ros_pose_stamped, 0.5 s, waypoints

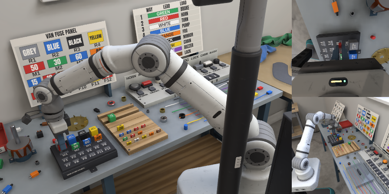R 321 589 77, -1 0 -100, 94 34 -1, 8. Camera -521 417 725, 85 -14 -50, -20 -98 -5
pose: {position: {x: 0.3210, y: 0.5889, z: 0.0772}, orientation: {x: -0.574, y: -0.819, z: 0.005, w: 0.003}}
gripper: {position: 0.0076}

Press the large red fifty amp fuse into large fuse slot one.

pose: {position: {x: 0.3223, y: 0.5882, z: 0.0709}, orientation: {x: -0.571, y: -0.821, z: 0.005, w: 0.001}}
gripper: {position: 0.0000}
